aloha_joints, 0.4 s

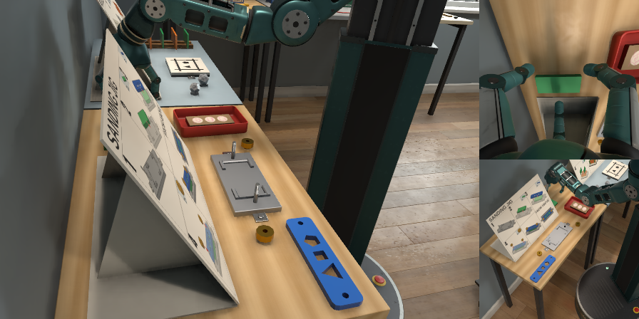R joints 75 38 62 -14 -62 -159, 210 -559 75, 0 -1 -100, 6 100 -1, 90, tips 0 -53 152, 46 26 152, -46 26 152. Torso joints 723. Base. Camera 949 -176 432, -85 -14 -51, -21 97 9
[1.302, 0.671, 1.084, -0.237, -1.081, -2.774, 0.61, 0.000, -0.053, 0.152, 0.046, 0.026, 0.152, -0.046, 0.026, 0.152, 0.723, 0.000, 0.000, 0.000]

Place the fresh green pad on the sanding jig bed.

[1.303, 0.707, 0.941, -0.225, -0.980, -2.789, 0.61, 0.000, -0.054, 0.152, 0.045, 0.026, 0.152, -0.045, 0.026, 0.152, 0.723, 0.000, 0.000, 0.000]
